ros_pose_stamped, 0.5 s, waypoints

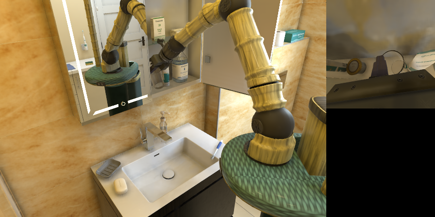R 528 -461 454, 66 -34 -67, -55 -82 -13, 0. Camera 282 616 809, 16 -87 -46, -99 -15 -5
pose: {position: {x: 0.5285, y: -0.4606, z: 0.4544}, orientation: {x: 0.866, y: -0.292, z: 0.402, w: 0.062}}
gripper: {position: 0.0000}

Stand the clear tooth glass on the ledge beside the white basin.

pose: {position: {x: 0.5304, y: -0.4583, z: 0.4547}, orientation: {x: 0.869, y: -0.280, z: 0.403, w: 0.057}}
gripper: {position: 0.0003}
